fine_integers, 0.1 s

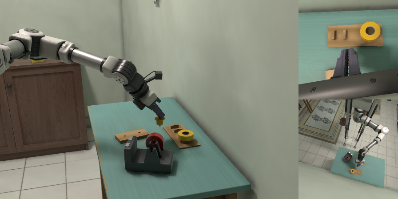R 799 164 103, 58 12 -80, 19 -98 0, 4. Camera 433 -993 608, 25 90 -35, 96 -28 -3
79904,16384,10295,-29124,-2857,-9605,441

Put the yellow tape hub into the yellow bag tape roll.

82376,14296,10495,-29739,-442,-9808,27
